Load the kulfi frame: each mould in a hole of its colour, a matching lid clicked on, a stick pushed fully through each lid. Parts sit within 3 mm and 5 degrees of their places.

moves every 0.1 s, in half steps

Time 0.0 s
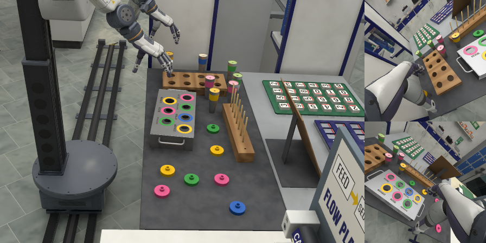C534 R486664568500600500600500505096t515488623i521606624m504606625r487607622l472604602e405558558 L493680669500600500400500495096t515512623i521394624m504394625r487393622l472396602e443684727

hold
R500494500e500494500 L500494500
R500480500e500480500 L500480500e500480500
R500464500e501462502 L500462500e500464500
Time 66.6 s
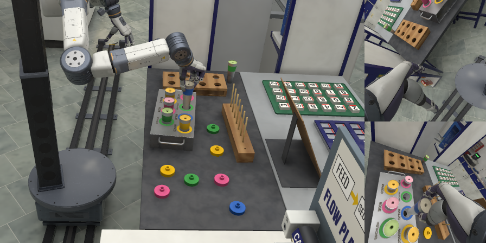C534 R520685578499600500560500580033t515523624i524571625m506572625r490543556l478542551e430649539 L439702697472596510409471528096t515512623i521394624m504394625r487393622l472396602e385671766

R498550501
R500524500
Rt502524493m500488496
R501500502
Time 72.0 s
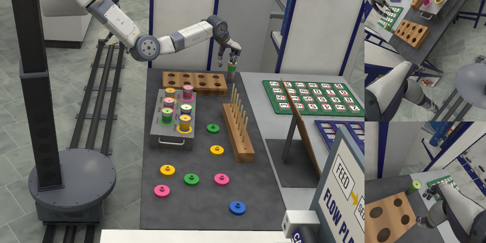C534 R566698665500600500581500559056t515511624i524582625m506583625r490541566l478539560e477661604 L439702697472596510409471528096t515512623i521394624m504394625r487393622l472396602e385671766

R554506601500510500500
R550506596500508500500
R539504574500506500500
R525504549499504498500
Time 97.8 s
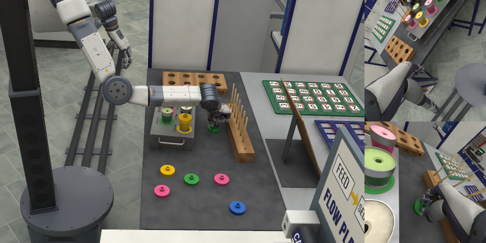C534 R549728583499600505560497580007t515537623i523559625m506559624r490541563l479539556e459671542 L441702659472596510409471528096t515512623i521394624m504394625r487393622l472396602e387671728

R498480501t501507498l500500498
R500454500r500500497l500500498
R502430499t501509498i499495499m500496499l500500498
R498414499r500501497l500501498
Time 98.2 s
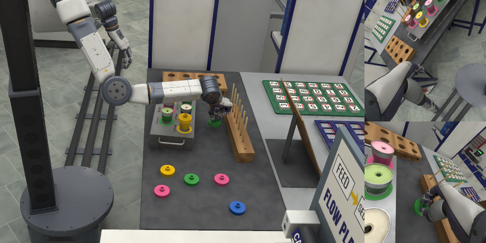C534 R549718583499600505560497580007t516537623i523559625m506559624r490540560l479540554e459670539 L441702659472596510409471528096t515512623i521394624m504394625r487393622l472396602e387671728

R494408502t501509497i499494498l500501498
R485414507501502502500t501511497i499493498m500494498r500501497l500501498
R475420514501508502500
R463430517501518502500t501511496r500501498l500501499
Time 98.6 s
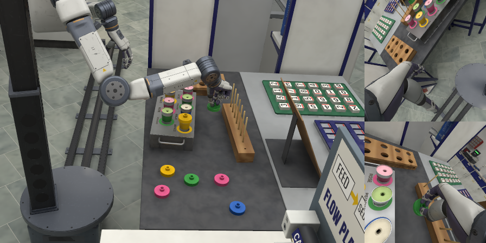C534 R545701585499600505563497577007t515537624i523559625m506559625r490541557l478541552e458668534 L441702659472596510409471528096t515512623i521394624m504394625r487393622l472396602e387671728

R455442522500528500500l500501499e464516492
R446452527500536500500
R437460534500538500500
R433464535500538500500
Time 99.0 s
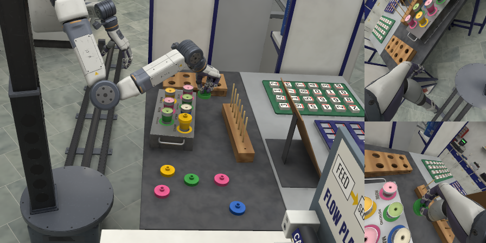C534 R534692590500600505580497560007t516537623i523559625m506559625r490542556l478542551e451671533 L441702659472596510409471528096t515512623i521394624m504394625r487393622l472396602e387671728

R431468536501538502500
R437480532501536502500
R448498528501528502500
R464518519500518500500
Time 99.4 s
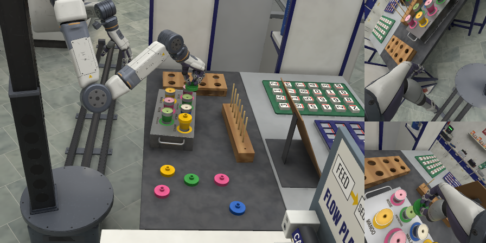C534 R523689597501600505591497541007t516537623i523559625m506559625r490542556l478542551e443677538 L440702659472596510409471528096t515512623i521394624m504394625r487393622l472396602e387671728

R482532510
R493530504
R500518500
R500504500500500500500
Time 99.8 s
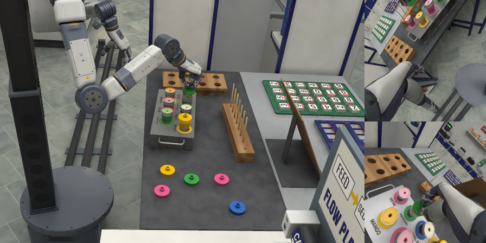C534 R521694597501600505592497539007t516537623i523559625m506559625r490542556l478542551e438678539 L441702659472596510409471528096t515512623i521394624m504394625r487393622l472396602e387671728

R500500500
hold
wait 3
R497512497499500498500
R494522495
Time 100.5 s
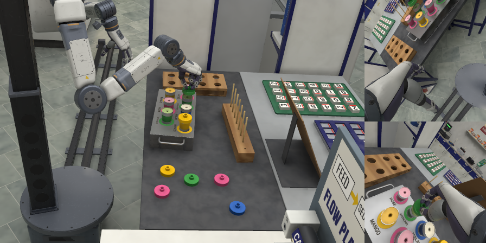C534 R521695597502600505592497539007t516537623i523559625m506559625r490542556l478542551e438679538 L441702659472596510409471528096t515512623i521394624m504394625r487393622l472396602e387671728

R493530496499500498500
R498528499501500498500
R498528499
R500528500
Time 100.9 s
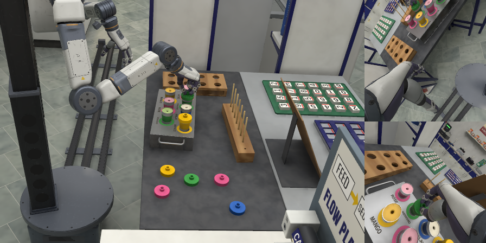C534 R520701597503600505592495539007t516537623i523559625m506559625r490542556l478542551e434679538 L441702659472596510409471528096t515512623i521394624m504394625r487393622l472396602e387671728

R500530500
R500532500
R499540498t502511497r499501500
R499546498t501510497
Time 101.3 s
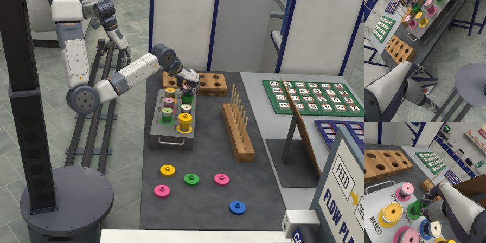C534 R520702597505600506592493539007t516538623i524559626m506559625r490542556l478542551e433679538 L440702659473596510408471528096t515512623i521394624m504394625r487393622l472396602e387671728

R501548498
R501546498
R501532498
R501514498
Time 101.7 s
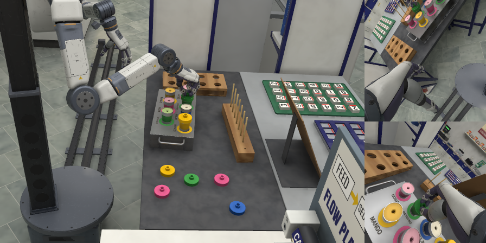C534 R520702597504600506592494539007t516538623i524559625m506559625r490543556l478542551e433679538 L440703659473596510409471528096t515512623i521394624m504394625r487393622l472396602e387671728

R502498499
R502484499
R500480500
hold
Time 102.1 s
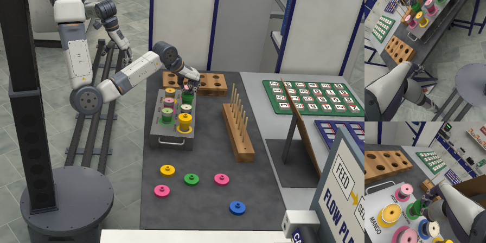C534 R520700597503600505592496539007t516537623i523559625m506559625r490543556l478542551e434679538 L441702659472596510409471528096t515512623i521394624m504394625r487393622l472396602e387671728

hold
hold
hold
hold
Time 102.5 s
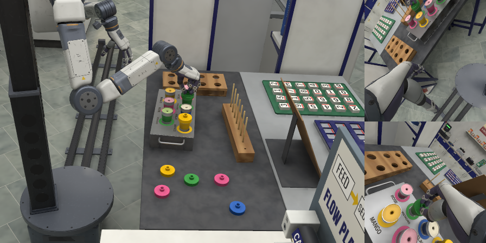C534 R520699597503600505592495539007t516537623i523559625m506559625r490543556l478542551e434679538 L441702659472596510409471528096t515512623i521394624m504394625r487393622l472396602e387671728

hold
hold
R500504500
R500508500
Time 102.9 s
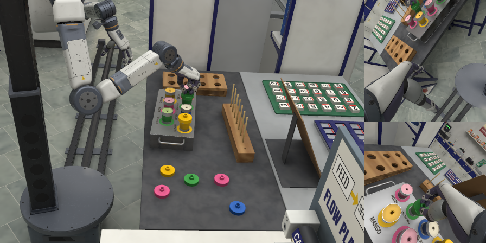C534 R520700597503600505592495539007t516537623i523559625m506559625r490543556l478542551e434679538 L441702659472596510409471528096t515512623i521394624m504394625r487393622l472396602e387671728

R500512500
R498512501t501508497i499496498m500496498
Rt500503499i500499499m500499499
Rt500499500i500501500m500501500
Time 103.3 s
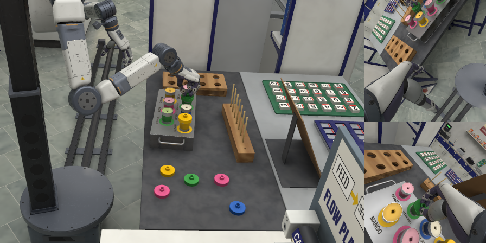C534 R520702597503600505592495539008t516536623i524560625m507560625r490543556l478542551e433679538 L441702659472596510409471528096t515512623i521394624m504394625r487393622l472396602e387671728

Rt500497500i500503500m500503500
Rt500495500i500505500m500505500
Rt500491501i500508500m500508500r500499502l500498504
Rt500493501i500506500m500506500r500498506l500499503
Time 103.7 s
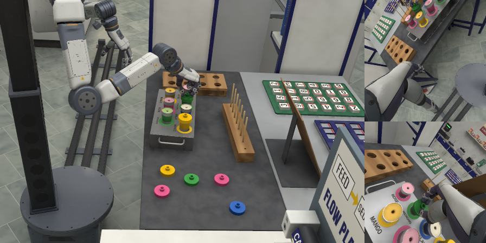C534 R520701597503600505592495539021t516530624i524566625m507566625r490542557l478541552e433679538 L441702659472596510409471528096t515512623i521394624m504394625r487393622l472396602e387671728

Rt499495501i500503500r500499504l501498506
R500498500t499496500r500499503l501500504
R500486500t499497500r500498504
R501468496l500500502
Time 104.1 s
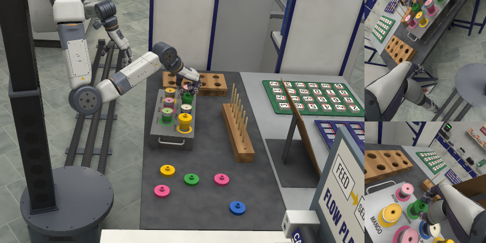C534 R520700597503600505592495539027t515526624i524568625m507568625r490540563l479540557e434679538 L441702659472596510409471528096t515512623i521394624m504394625r487393622l472396602e387671728

R499448482500502500500t500500501l500500502
R495438462t500501500r500500502
R487454431500504500500r500501501l500500501e485484459
R481478403500506500500r500501501
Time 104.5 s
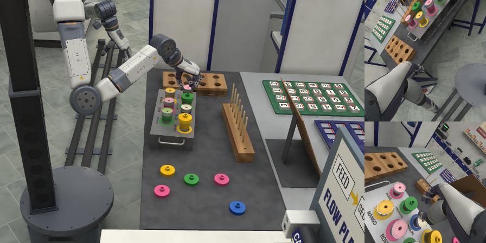C534 R519690587503600505593495537026t515526624i524568625m507568625r490540565l478540559e435677533 L441703659472596510409471528096t515512623i521394624m504394625r487393622l472396602e387671728

R478496387501508502500r500501501
R480498385501508502500l501499501
R480500385499508502500
R480500385498508501500
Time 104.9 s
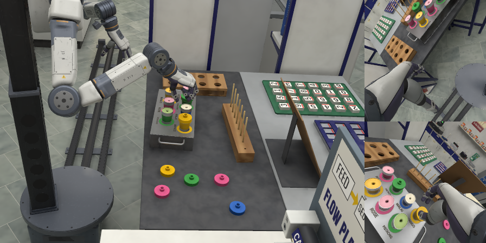C534 R514690564502600505595496532026t515527624i524568625m507568625r490540566l479539560e423671520 L441702659472596510409471528096t515512623i521394624m504394625r487393622l472396602e387671728

R480500387498506501500e438472462
R480498387500506500500
R480498385501508502500
R479500383501508502500
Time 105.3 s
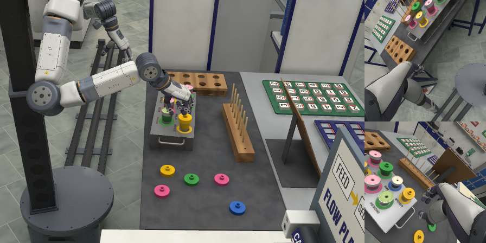C534 R510689541502600505596496527026t515527624i524567625m507568625r490540566l479539560e411665514 L441702659472596510409471528096t515512623i521394624m504394625r487393622l472396602e387671728

R480504387499508502500
R479512389498508501500
R482532405498508501500
R486556427
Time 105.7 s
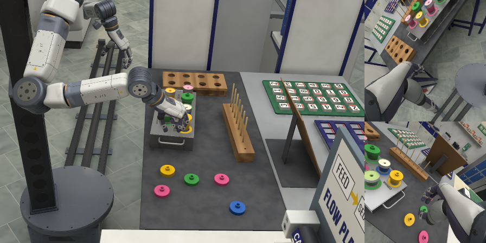C534 R506693521502600505597497522026t515527624i524567625m507568625r490540566l479539560e403662511 L441702659472596510409471528096t515512623i521394624m504394625r487393622l472396602e387671728

R492578454
R497588476
R500592492
R500590500
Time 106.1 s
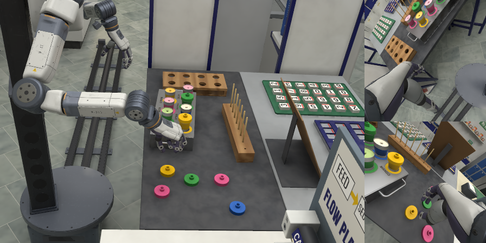C534 R505711516502600505597497522026t515527624i524567625m507568625r490540566l479539560e400664514 L441702659472596510409471528096t515512623i521394624m504394625r487393622l472396602e387671728

R499574502
R499552502
R500526500
hold
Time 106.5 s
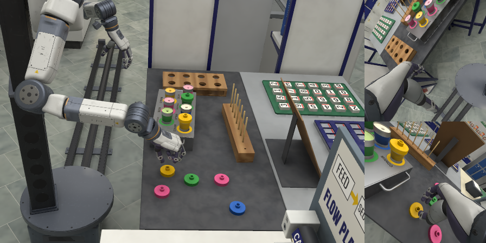C534 R505720516502600504597497522026t515527624i524567625m507568625r490540566l479539560e401667517 L441702659472596510409471528096t515512623i521394624m504394625r487393622l472396602e387671728

hold
hold
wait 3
R500510500
R500520500
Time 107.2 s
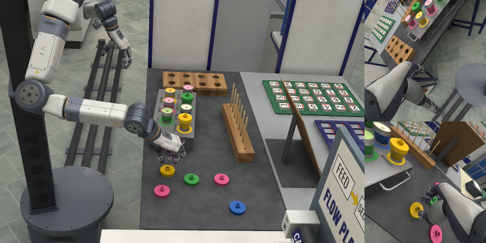C534 R505721516502600504597497522026t515527624i524567625m507568625r490540566l479539560e401667517 L441702659472596510409471528096t515512623i521394624m504394625r487393622l472396602e387671728

R502530499
R502536499502500499500e507514515
R502534499
R500526500
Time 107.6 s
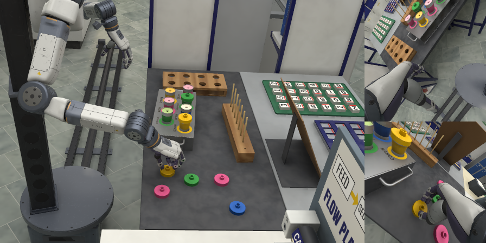C534 R506727516502600505597497522026t515527624i524567625m507568625r490540566l479539560e402669520 L441703659472596510409471528096t515512623i521394624m504394625r487393622l472396602e387671728

R502514499
R500506500
hold
Rt500505500i500495500m500495500
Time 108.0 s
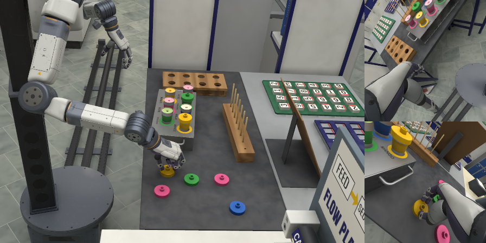C534 R506728516502600505597497522026t515526624i524567625m507568625r490540566l479539560e402669520 L440702659472596510409471528096t515512623i521394624m504394625r487393622l472396602e387671728

Rt500502500i500498500m500499500
Rt501506499i500498499m500498499r500500499l500500499
Rt501512498i499496499m499496499r500500497l500500497
Rt501515496i499494498m499494498l501500497
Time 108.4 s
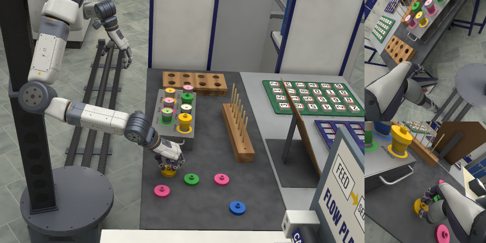C534 R506728516502600505597497522015t516533623i523563625m506563624r490540564l479539558e402669520 L440702659472596510409471528096t515512623i521394624m504394625r487393622l472396602e387671728

Rr500500497
R500500500t501507498i500495499m500496499r500500497l501501497
R500486500
R500466500r500500497
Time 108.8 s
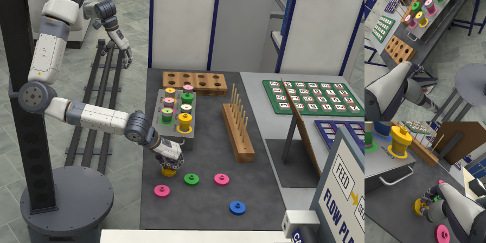C534 R506727516502600505597497522008t516538622i524561624m506560623r490540561l479540555e402669520 L441702659472596510409471528096t515512623i521394624m504394625r487393622l472396602e387671728

R502438499t500507498i499495499m500497499r500500497l500500498
R500420500i499494499l500500498
R500408500m500497499r500501497l500500498
R500406500m500496499l500501498
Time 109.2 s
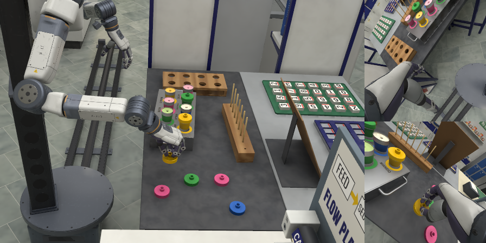C534 R506711516502600505597497522007t516538622i524560625m506560623r490540558l479540553e401666516 L441702659472596510409471528096t515512623i521394624m504394625r487393622l472396602e387671728

R501406502t501508498i499494498
R501408510r500501499
R499418532t501509497m500496499l500501499
R498432555500496500500
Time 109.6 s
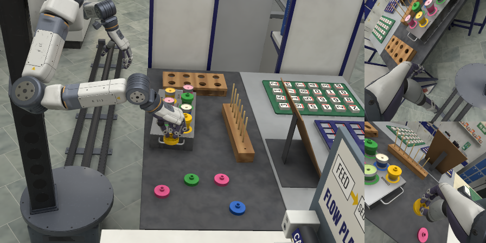C534 R506694520502600505597497522007t516538623i524560625m506559624r490541557l478541551e401661511 L441702659472596510409471528096t515512623i521394624m504394625r487393622l472396602e387671728

R498456582500490500500t501510497i499494498r499501499
R500480602501486502500
R499498613501486502500e523518514
R500504615500486500500
